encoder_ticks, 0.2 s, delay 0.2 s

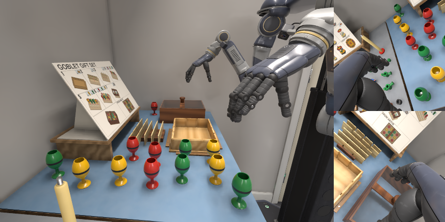R joints 28 12 -5 131 15 -108 -13, 383 -276 253, 0 0 -100, 100 0 0, 96, tips 15 -12 123, 21 106 124, 4 106 125, -13 107 122, -28 104 102. L joints 29 13 -4 131 16 -109 -14, 383 284 253, 0 0 -100, -100 0 0, 96, tips 15 12 123, 21 -106 124, 4 -106 125, -13 -107 122, -28 -104 102. Torso joints 684. Base. Camera 593 607 364, -4 -95 -30, -100 4 -1
2369,2190,1986,3544,2220,815,1898,96,15,-12,123,21,106,124,4,106,125,-13,107,122,-28,104,102,2375,2193,2002,3539,2231,813,1883,96,15,12,123,21,-106,124,4,-106,125,-13,-107,122,-28,-104,102,684,0,0,2048

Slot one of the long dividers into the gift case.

2371,2187,1987,3549,2222,813,1896,96,15,-12,123,21,106,124,4,106,125,-13,107,122,-28,104,102,2377,2191,2003,3544,2233,810,1882,96,15,12,123,21,-106,124,4,-106,125,-13,-107,122,-28,-104,102,684,96,-32,1996
